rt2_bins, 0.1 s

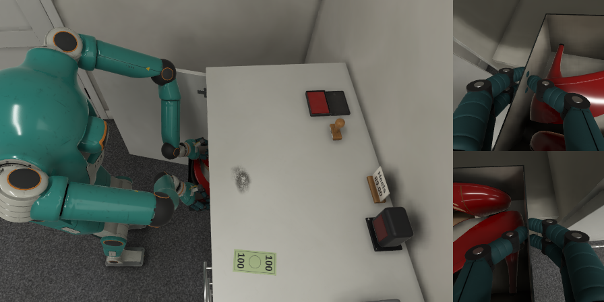R 474 -47 572, 66 -8 -74, -5 -100 6, 0, tips 0 -8 145, 12 6 145, -12 5 145. L 480 215 566, 61 42 -67, 29 -91 -30, 0, tips 0 7 145, 12 -7 146, -12 -8 146. Camera 511 -582 1846, 3 52 -85, 100 -5 1

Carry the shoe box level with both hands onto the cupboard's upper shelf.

0 144 128 127 128 128 128 254 128 128 128 128 128 128 128 128 128 144 129 127 128 128 128 255 128 128 128 128 128 128 128 128 128
